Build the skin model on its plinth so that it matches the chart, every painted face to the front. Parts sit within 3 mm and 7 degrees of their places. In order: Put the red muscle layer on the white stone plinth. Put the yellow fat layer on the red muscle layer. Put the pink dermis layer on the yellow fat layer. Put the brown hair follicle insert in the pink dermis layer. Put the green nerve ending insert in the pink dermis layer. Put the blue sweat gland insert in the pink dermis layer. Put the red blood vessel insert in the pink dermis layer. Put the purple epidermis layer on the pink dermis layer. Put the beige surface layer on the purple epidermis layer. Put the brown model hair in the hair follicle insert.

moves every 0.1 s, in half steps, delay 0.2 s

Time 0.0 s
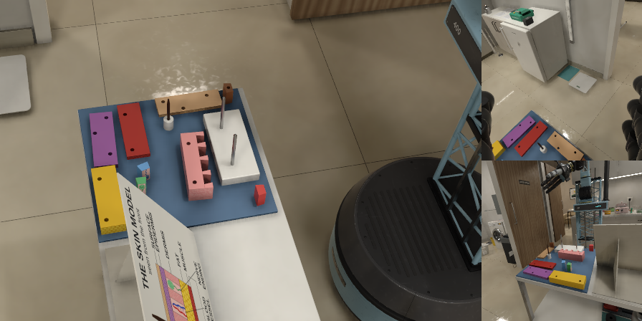C552 R523732562424545546559520578152t500408676i530590678m500590678r470590678e658623559

hold
R493508499490504504500t500503500i500497500m500497500r500497500
R483520494475512509500t500507500i500493500m500493500r500493500
R472534489455522514500t500510500i500490500m500490500r500490500
R463544486442528519500t500511500i500489500m500489500r500489500
R460550486434532521500t500509499i500490499m500490499r500490499
R458552486432536520500t500508499i500490499m500490499r500490499
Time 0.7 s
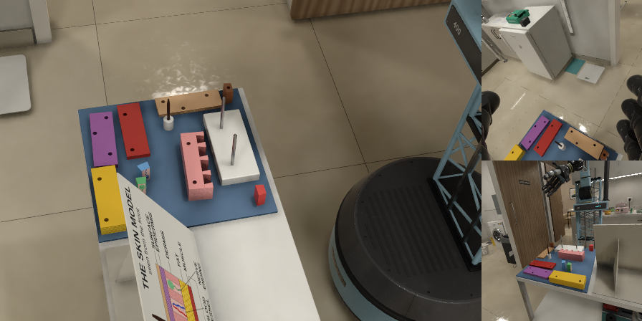C552 R518738560425550544565545561139t500417677i530580679m500580679r470580679e651625558

R459552485432538520500t500506500i500490500m500490500r500490500
R458552483434538519500t500506500i500489500m500489500r500489500
R458552483434540516500t500507500i500489500m500489500r500489500
R458552486434542516500t500508500i500488500m500488500r500488500
R459552485434542516500t500509499i500488500m500488500r500488500
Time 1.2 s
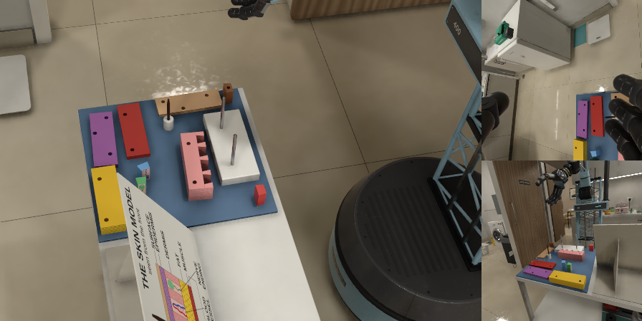C552 R508751556429560536565576501112t500428676i530563678m500563678r470563678e636629557

R459552485435544514500t500509499i500488500m500488500r500488500
R459550485435546511500t500509500i500488500m500488500r500488500
R456550485436548510500t500510500i500488500m500488500r500488500
R458552483438548509500t500510500i500488500m500488500r500488500
R459554485439548507500t500511500i500488500m500488500r500488500
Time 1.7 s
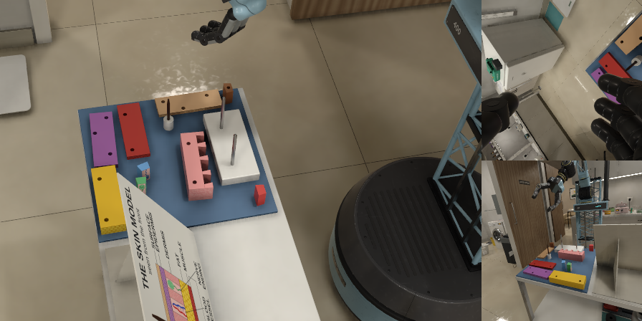C552 R497765552434570527542564436083t500439676i530546678m500546678r470546678e622635557

R459552485439550507500t500510500i500488500m500488500r500488500e443532514
R458552486441552506500t500511500i500494500m500494500r500494500
R458552486442554504500t500511500i500495500m500495500r500495500
R458552486442554502500t500512500i500496500m500496500r500496500
R458552483442554502500t500512500
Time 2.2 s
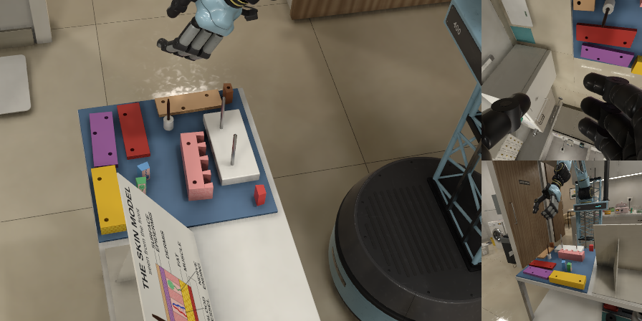C552 R486779548440578518499522402055t500454676i530532678m500532678r470532678e607643559

R459552485443556500500t500508500i500499500m500499500r500499500
R458552486445558499500t500505498i500496499m500496499r500496499
R458552486446558497500t500501500i500499500m500499500r500499500
R458552486446558494500t500504500
R458552486448558493500t500504500i500499500m500499500r500499500e445554538
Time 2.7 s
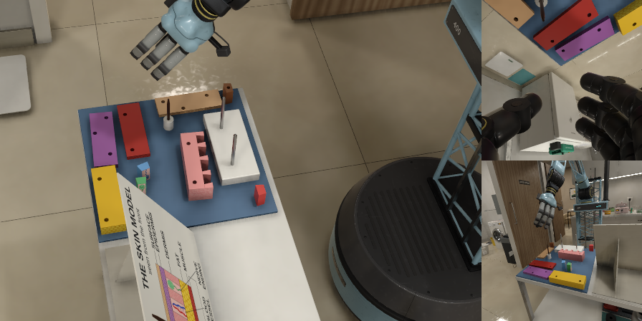C552 R475792544446584507451475417039t500465675i530528678m500528678r470528678e593654563

R458550486450558493500t500510498i500495499m500495499r500495499e449554537
R460550486453556493500t500501500i500501500m500501500r500501500
R467542487460548492500t500500501
R476530490470536493500
R487516496483520497500
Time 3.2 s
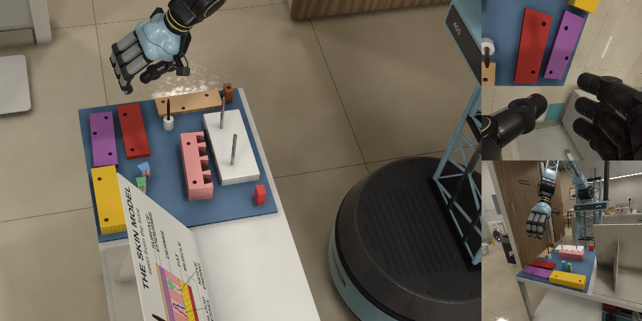C552 R465805540453588497418455466034t500470675i530527678m500527678r470527678e581668571

R497506497492508500500
hold
R500500500
hold
R500506500501500499500
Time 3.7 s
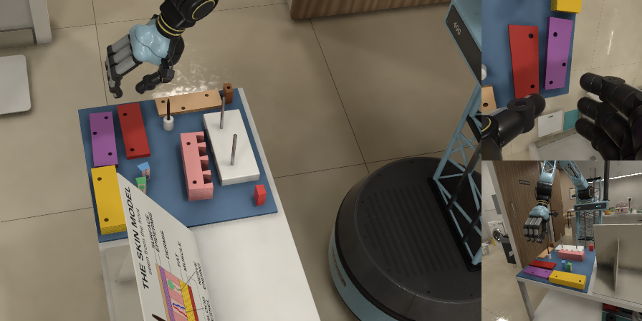C552 R464807539454588494414454478037t500469676i530529678m500529678r470529678e579670572

R499524501503500489500
R497546500504500479500
R493568501503500469500
R494582500504500462500
R494588500504500459500
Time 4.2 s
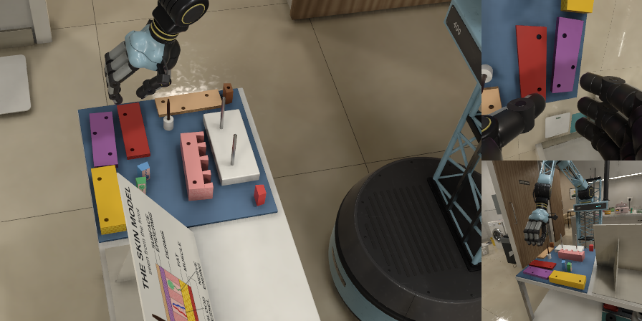C552 R463815539465594496409465477037t500469676i530529678m500529678r470529678e572680576

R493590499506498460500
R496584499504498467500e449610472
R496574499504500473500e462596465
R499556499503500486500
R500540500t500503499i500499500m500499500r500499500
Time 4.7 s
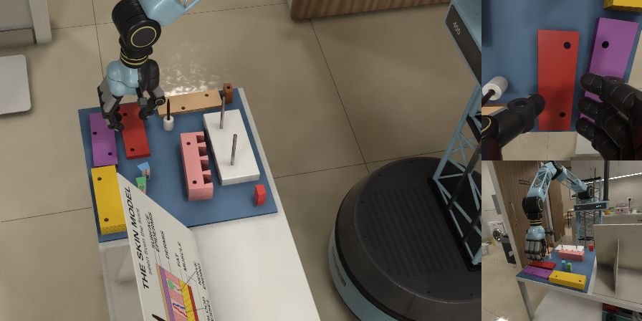C552 R463837539496600499403496476037t500469676i530529678m500529678r470529678e559708573

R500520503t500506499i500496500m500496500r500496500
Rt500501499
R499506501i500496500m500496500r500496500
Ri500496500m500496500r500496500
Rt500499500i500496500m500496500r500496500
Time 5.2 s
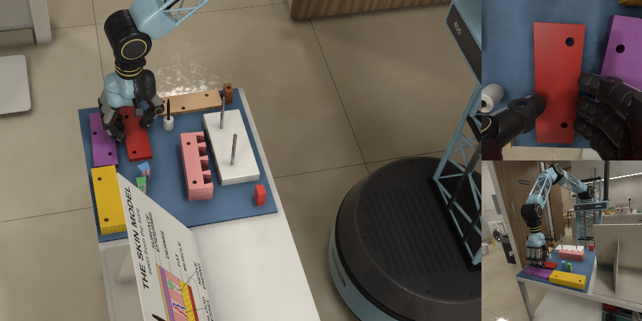C552 R463842539499600500403499476033t500469675i530525678m500525678r470525678e557713572

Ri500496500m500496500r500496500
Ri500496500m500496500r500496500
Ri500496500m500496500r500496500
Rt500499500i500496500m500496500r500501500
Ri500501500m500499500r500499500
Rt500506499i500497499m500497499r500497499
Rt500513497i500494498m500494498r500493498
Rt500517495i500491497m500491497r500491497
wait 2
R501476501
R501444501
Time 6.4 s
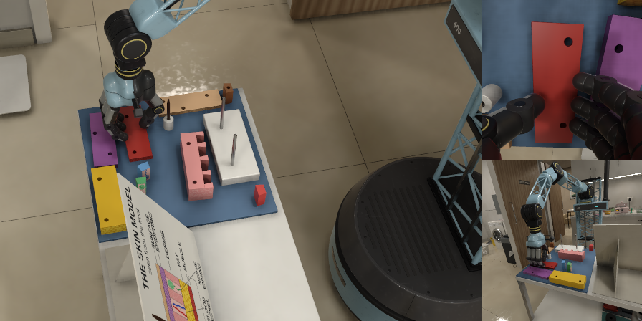C552 R463842539498600500403498476029t500468675i530521678m500521678r470521678e557712572

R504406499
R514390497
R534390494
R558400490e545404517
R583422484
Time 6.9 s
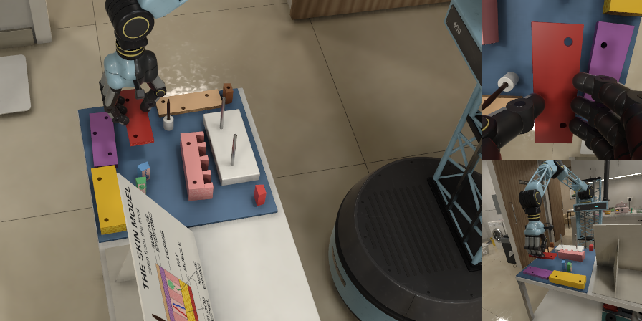C552 R466821539498600500403498476029t500468675i530521678m500521678r470521678e563696573

R600444481
R612462481
R617470478
R619472480
R617474478e561428501
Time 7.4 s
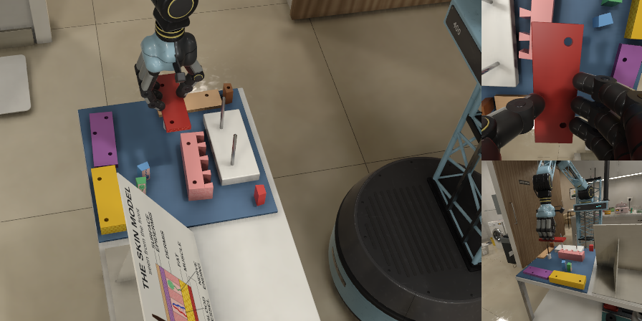C552 R490807534497600500403497476029t500468675i530521678m500521678r470521678e578671575

R614482478
R606492481
R579510486
R548522491
R520522497
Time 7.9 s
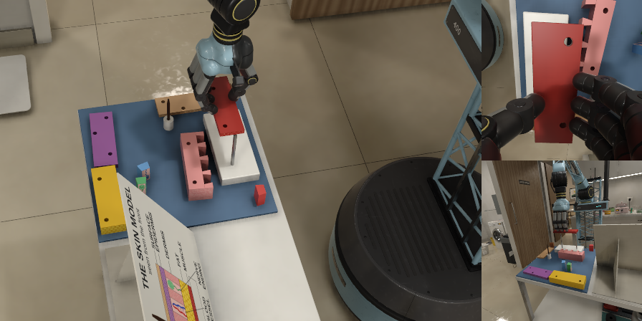C552 R517804529497600500403497476029t500468675i530521678m500521678r470521678e592656573

hold
hold
hold
hold
R499500501
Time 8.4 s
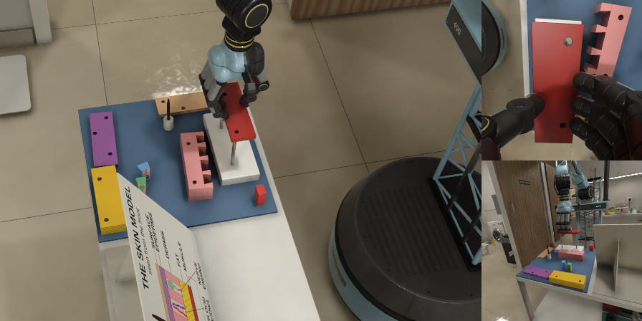C552 R519807529498600500403498476029t500468675i530521678m500521678r470521678e591657572

R500500506
R500502508
R500504508
R499506507
R499508504500502500500
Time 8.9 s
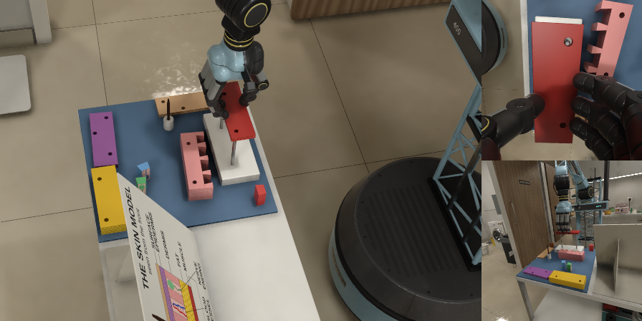C552 R519807530498600500403498476029t500468675i530521678m500521678r470521678e591657573

R499510501
R501510499
R501508499
hold
hold
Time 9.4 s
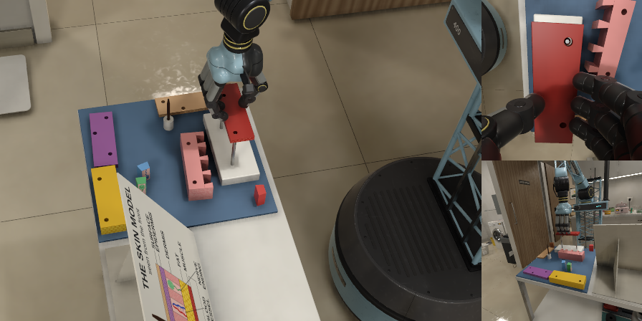C552 R519810530498600500403498477029t500468675i530521678m500521678r470521678e590658573

hold
R500502500
R500514500e499516504
R500530500e500532506
R501546501e500546503
R501556501e496550499
R500554500e496550499
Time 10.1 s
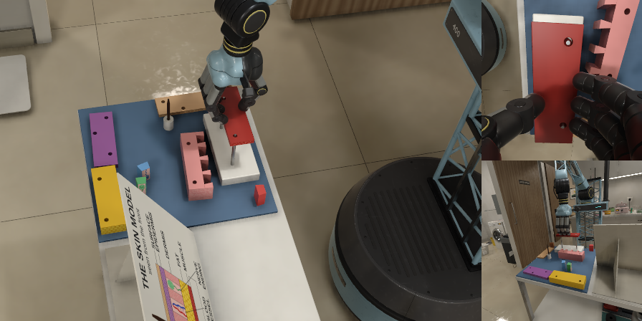C552 R519814530498600500403498476029t500468675i530521678m500521678r470521678e589663573

R500550500e497548500
R500544500e500544500
R500540500e503542500
R499542499e501544499
R500542500e503544500
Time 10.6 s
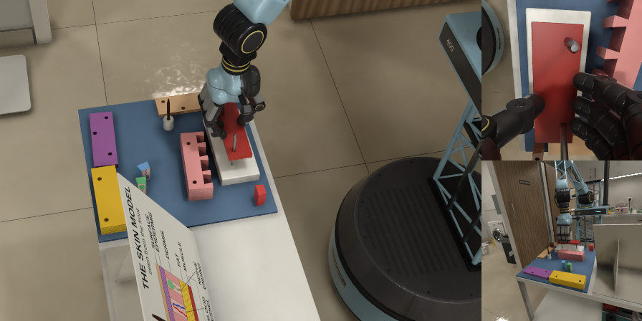C552 R519827530498600500403498477029t500468675i530521678m500521678r470521678e589676573

R500534500e506540503
R500516500e507524504
hold
hold
hold
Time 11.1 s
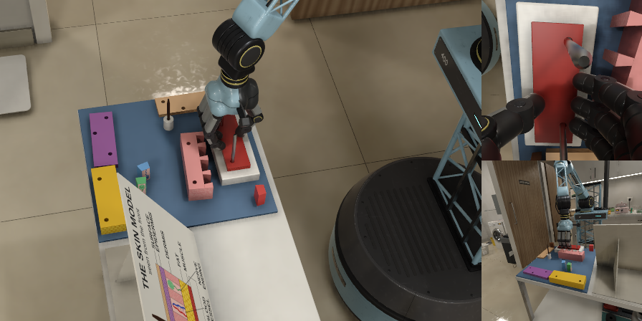C552 R519835530498600500403498477029t500468675i530521678m500521678r470521678e590683573

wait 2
R501502501t500516495i500492497m500492497r500492497
Rt500509498i500499499m500499499r500499499
R500502500t500501500i500508500m500508500r500508500
Rt500496501i500511500m500511500r500511500
Rt500494501i500513500m500513500r500512500
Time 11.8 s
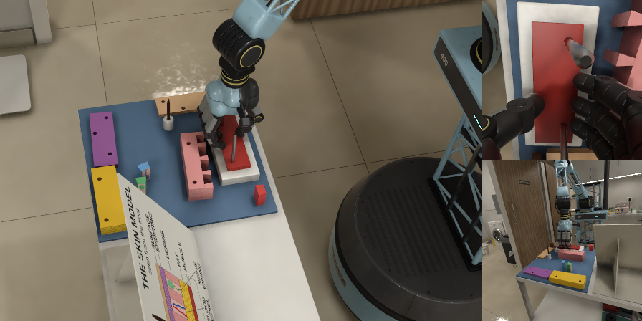C552 R519835530498600500403498477029t500469675i530522678m500522678r470522678e590683573

Rt500494501i500508500m500508500
Rt500494501
R493492496500500503500t500494501
R479476484497500506500t500491500i500504500m500504500r500504500
R455464469496500510500t500490500i500507500m500507500r500507500
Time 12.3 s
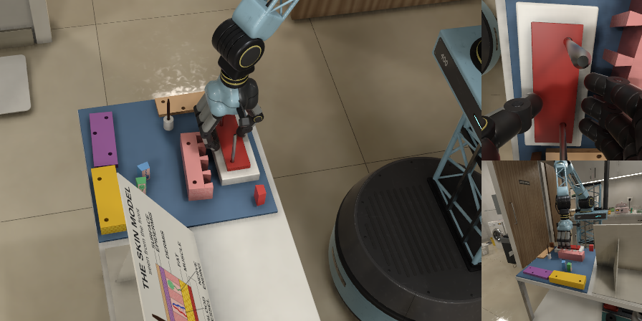C552 R519834530498600500403498477047t500464676i530534678m500534678r470534678e590683573

R431466454494500514500i500508500m500508500r500508500
R414476439493498518500t500496500
R408484434493498521500t500499500
R406488435493500521500
R405488437493500521500e473528468
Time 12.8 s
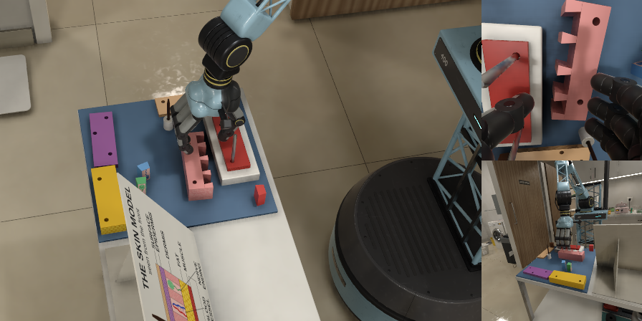C552 R501828518486599495404485476063t500455676i530542678m500542678r470542678e587685568

R406488435492500523500e472530469
R406488435492500523500e474530466
R406488435492500523500e474534460
R405488434492500523500e474536458
R406490438492500523500e474538458
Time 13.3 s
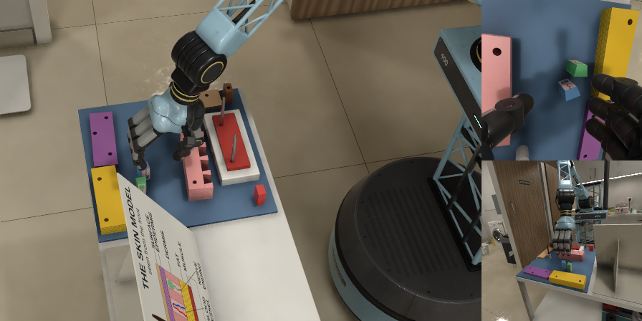C552 R477825502469595489408468478064t500455676i530542678m500542678r470542678e580694560

R411494439492500523500e473540456
R425504448494500520500e477540460
R448516465496500516500e482532468
R472516480
R487508493
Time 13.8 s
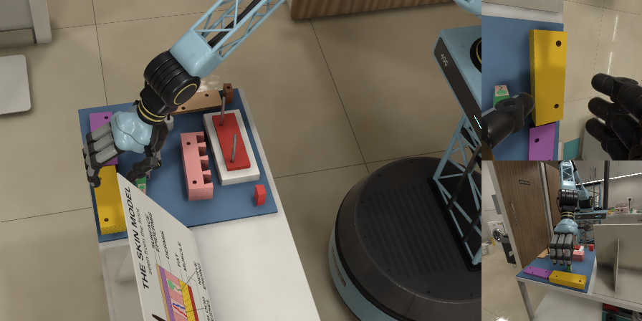C552 R456825488456588485414453480064t500455676i530542678m500542678r470542678e573704550

hold
hold
hold
R499500501504500487500
R494502503510500473500
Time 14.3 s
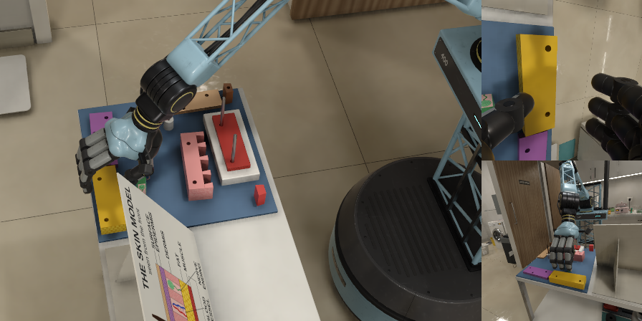C552 R455826488454587484415451480064t500455676i530542678m500542678r470542678e572705549

R493506504513500465500e465564487
R494508503514500463500e466574466
R496506499514498463500e466586455
R496514496511498466500
R496526496510500470500
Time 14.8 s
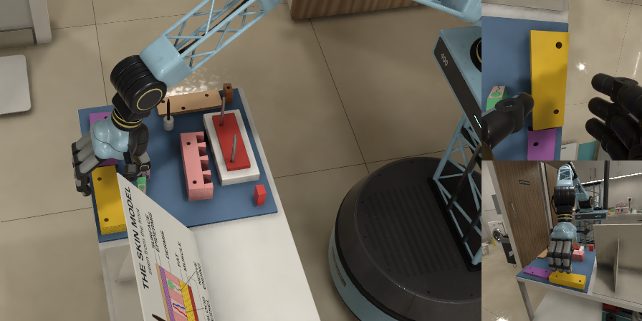C552 R454827488479598493405478476064t500455676i530542678m500542678r470542678e565721545

R497534494508500475500
R499540493508500480500
R501552493506500489500
R503556494503500494500
R501548499
